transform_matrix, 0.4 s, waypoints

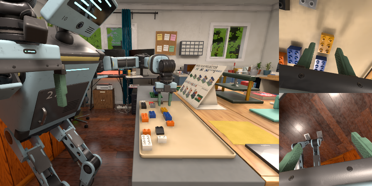R 404 -299 1002, -1 0 -100, 0 -100 0, 110. L 524 280 857, -1 0 -100, 89 45 -1, 45. Base. Camera 689 -438 1097, -39 89 -24, 91 41 1
right matrix: 1.000 0.000 -0.007 0.404 0.000 -1.000 0.004 -0.299 -0.007 -0.004 -1.000 1.002; gripper: 0.110
left matrix: -0.451 0.892 -0.009 0.524 0.892 0.451 -0.004 0.280 0.001 -0.010 -1.000 0.857; gripper: 0.045
base: 0.000 0.000 0.000

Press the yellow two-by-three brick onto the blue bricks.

left matrix: -0.459 0.888 -0.009 0.522 0.889 0.459 -0.004 0.281 0.000 -0.010 -1.000 0.826
